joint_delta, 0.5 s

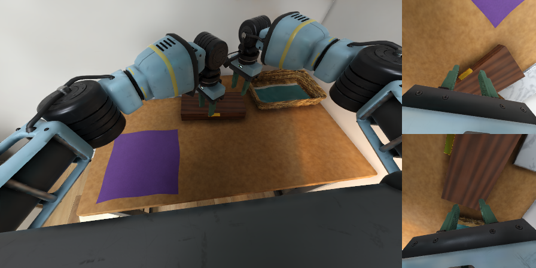R joints 116 23 -93 53 -88 86 -89, 664 -224 107, 0 1 -100, 87 49 1, 46. L joints 110 -8 -81 52 78 -93 0, 569 -75 106, 0 1 -100, 87 50 1, 46. Torso joints 395. Base. Head -7 56. Camera 189 -8 506, 55 -7 -83, -12 -99 0

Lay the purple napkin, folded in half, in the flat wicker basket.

R502517498634492497665500 L482616507678499480512500
